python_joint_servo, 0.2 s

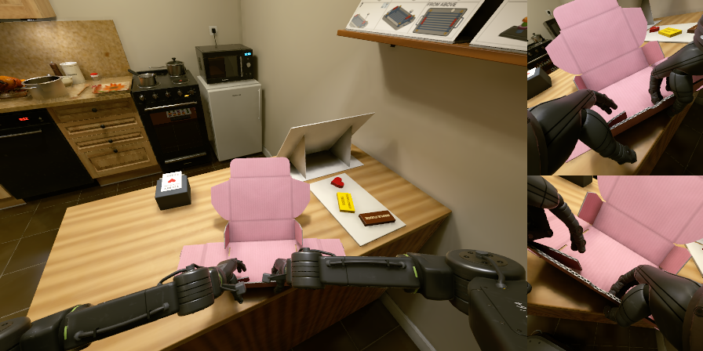R joints 55 41 -92 117 31 -67 94, 405 -58 864, -23 25 -94, 97 -2 -24, 12, tips 13 26 103, 19 49 104, 5 52 103, -8 35 51, -18 33 45. L joints 38 42 -75 124 18 -67 88, 403 39 894, -9 -35 -93, -100 2 8, 71, tips 13 2 104, 20 -81 105, 5 -81 105, -8 -33 53, -18 -33 48. Torso joints 803. Base. Head -4 39. Camera 138 -6 1484, 77 -5 -63, -7 -100 0
right.servo_j([0.952, 0.708, -1.605, 2.036, 0.543, -1.161, 1.633])
right.gripper.move(0.012)
right.move_thumb(0.013, 0.026, 0.103)
right.move_index(0.019, 0.049, 0.104)
right.move_middle(0.005, 0.052, 0.103)
right.move_ring(-0.008, 0.035, 0.051)
right.move_little(-0.018, 0.033, 0.045)
left.servo_j([0.668, 0.726, -1.317, 2.156, 0.315, -1.171, 1.538])
left.gripper.move(0.071)
left.move_thumb(0.013, 0.002, 0.104)
left.move_index(0.020, -0.081, 0.105)
left.move_middle(0.005, -0.081, 0.105)
left.move_ring(-0.008, -0.033, 0.053)
left.move_little(-0.018, -0.033, 0.048)
torso.move(0.803)
base.move(0.000, 0.000, 0.000)
head.move(-0.067, 0.680)

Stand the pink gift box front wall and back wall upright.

right.servo_j([0.949, 0.706, -1.607, 2.029, 0.554, -1.155, 1.629])
right.gripper.move(0.018)
right.move_thumb(0.012, 0.019, 0.104)
right.move_index(0.020, 0.049, 0.104)
right.move_middle(0.005, 0.053, 0.104)
right.move_ring(-0.008, 0.035, 0.049)
right.move_little(-0.018, 0.034, 0.043)
left.servo_j([0.665, 0.726, -1.318, 2.150, 0.314, -1.162, 1.540])
left.move_index(0.020, -0.082, 0.106)
left.move_middle(0.005, -0.082, 0.105)
left.move_ring(-0.008, -0.034, 0.057)
left.move_little(-0.018, -0.033, 0.049)
